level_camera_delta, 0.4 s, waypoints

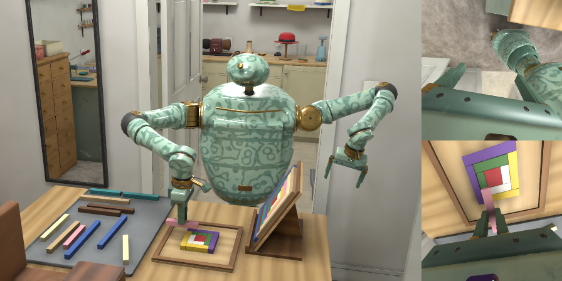R -78 728 1297, -1 100 2, -21 1 -98, 16. L 512 695 1557, -13 96 23, -94 -19 27, 110. Base. Camera 806, 1 33 94, 100 -2 0

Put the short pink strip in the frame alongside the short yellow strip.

R539508419498499499493 L500499499500500500500 B500501500
